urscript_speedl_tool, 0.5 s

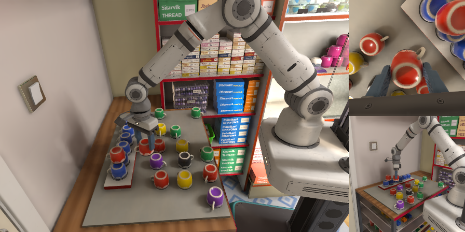R -128 492 599, 1 100 -1, -81 1 59, 53. Base. Camera 1441, -2 53 85, 100 4 0

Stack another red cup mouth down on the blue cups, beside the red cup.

speedl(in_tool([0.031, 0.209, 0.005, 0.00, 0.00, 0.17]), a=5)
rq_move(154)
set_base([0.000, 0.000, 0.000])
